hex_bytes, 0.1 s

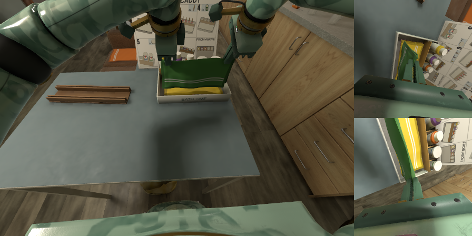R 166 221 392, -2 91 40, -5 -41 91, 5. L -29 220 380, -2 91 41, -6 -41 91, 4. Base. Head -4 55. Camera 410, 0 82 57, 100 0 0

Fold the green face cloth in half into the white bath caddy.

80788A8407F47FF7FCF687F8887842800800800F69800800800800800
